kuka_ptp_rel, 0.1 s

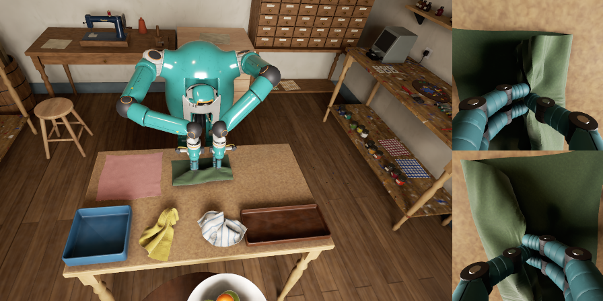R joints 82 37 -76 92 81 -83 -108, 451 -55 52, 0 0 -100, -100 1 0, 0, tips 0 -2 142, 12 2 144, -12 4 145. L joints 112 34 -118 93 -68 50 69, 446 55 52, 0 -1 -100, 100 1 0, 0, tips 0 5 142, 12 -6 145, -12 -7 145. Torso joints 487. Base. Camera 1316 -81 1000, -71 14 -69, 13 99 7

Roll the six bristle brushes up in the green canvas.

R: PTP_REL {A1 -0.19, A2 -0.16, A3 -0.13, A4 -0.22, A5 -0.21, A6 0.20, A7 -0.08}
R: GRIP(0.3)
L: PTP_REL {A1 -0.24, A2 -0.17, A3 -0.13, A4 -0.08, A5 -0.22, A6 -0.25, A7 0.13}
L: GRIP(0.6)
